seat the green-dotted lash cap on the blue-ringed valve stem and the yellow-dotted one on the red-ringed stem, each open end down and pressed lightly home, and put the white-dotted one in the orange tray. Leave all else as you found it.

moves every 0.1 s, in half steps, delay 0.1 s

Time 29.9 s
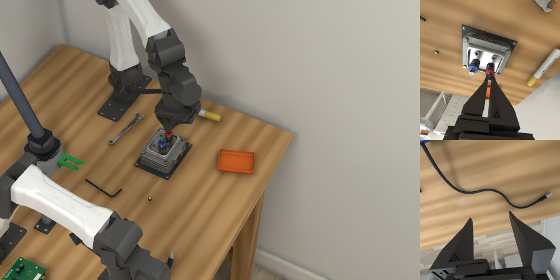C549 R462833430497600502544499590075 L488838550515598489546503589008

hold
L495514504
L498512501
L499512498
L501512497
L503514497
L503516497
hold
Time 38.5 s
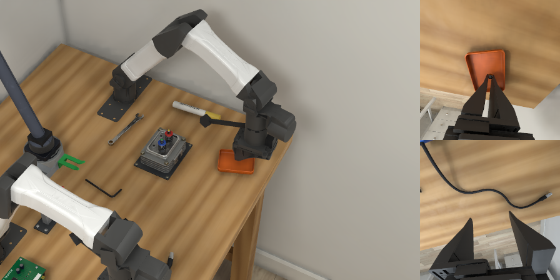C549 R462833430497600502544499590075 L535857542499600496545503589008

L498522501
hold
L496514501
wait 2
L496514501500502504510
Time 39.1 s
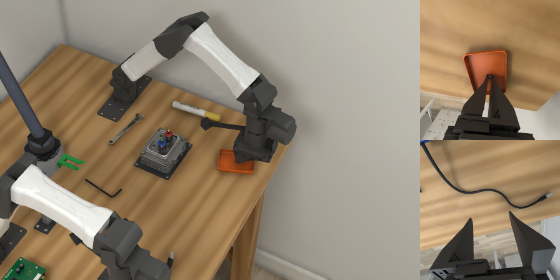C549 R462833430497600502544499590075 L535858542499600496545503589008

hold
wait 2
L497504503
L497484503
L500452504501500502522
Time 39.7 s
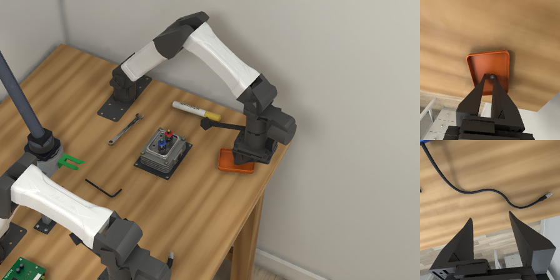C549 R462833430497600502544499590075 L534857542498600496545504589018

L504414505
L509386507497500497540
L513374512496500495521
L515380518492500490517
